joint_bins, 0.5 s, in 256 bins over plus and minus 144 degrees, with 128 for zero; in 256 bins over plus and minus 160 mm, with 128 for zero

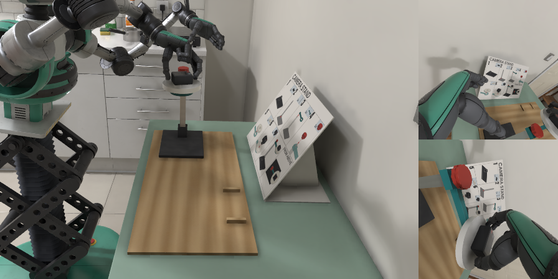R joints 133 19 -107 112 71 -96 59, 477 -56 292, 17 -63 -76, 97 26 1, 70, tips 15 4 125, 24 89 126, 6 89 125, -10 41 59, -22 40 54. L joints 45 41 6 94 87 -83 39, 555 264 330, -2 -89 -46, -100 0 5, 96, tips 15 12 123, 21 -106 124, 4 -106 125, -13 -107 122, -28 -104 102. Torso joints 240. Base. Camera 508 -1166 622, 5 90 -44, 100 -3 5

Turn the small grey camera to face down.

131 129 133 126 133 130 117 166 128 132 128 128 125 128 128 124 128 128 128 132 128 128 132 128 128 128 128 128 128 128 255 128 128 128 128 128 128 128 128 128 128 128 128 128 128 128 128 128 128 128
